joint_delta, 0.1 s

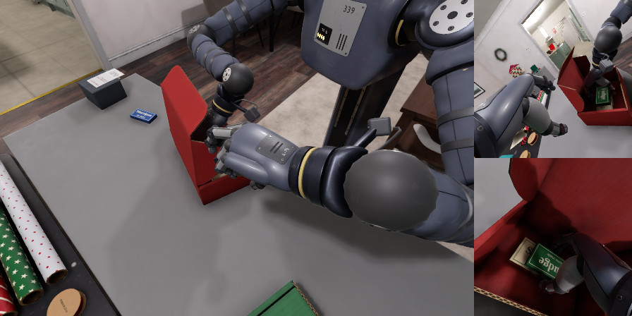R joints 65 19 -82 108 30 -95 85, 521 0 33, 0 0 -100, 100 -6 0, 70, tips 14 4 124, 23 89 126, 6 89 126, -10 41 64, -21 39 58. L joints 38 47 -11 102 104 -72 -38, 546 207 226, 20 -49 -85, -33 78 -53, 75, tips 15 -1 124, 24 -92 126, 6 -91 125, -10 -40 66, -21 -39 60. Torso joints 592. Base. Camera 659 429 526, -30 -58 -75, -86 50 -5

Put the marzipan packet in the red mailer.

R503499504503504495499501t500499500i500500500m500500500r500500502l500500501 L500500500500500500500501t499501500i500500500m500500500l500500500 B500500500
